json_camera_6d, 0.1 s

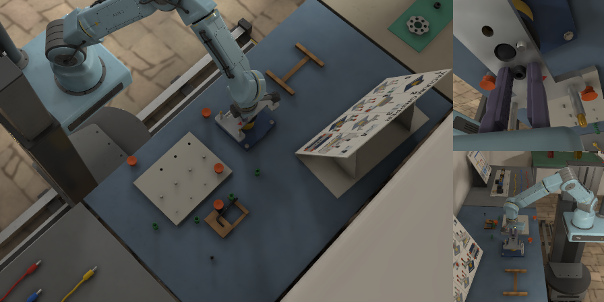R 53 -103 1643, -2 37 93, 48 82 -31, 17. Base. Camera 2387, 2 -37 -93
{"arm": {"position": [0.053, -0.103, 1.643], "rotation": [0.878, -0.439, 0.193, 0.479, 0.821, -0.311], "gripper": 0.017}, "base": [0.000, 0.000, 0.000]}

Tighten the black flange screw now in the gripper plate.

{"arm": {"position": [0.055, -0.106, 1.644], "rotation": [0.550, -0.774, 0.313, 0.835, 0.520, -0.181], "gripper": 0.017}, "base": [0.000, 0.000, 0.000]}
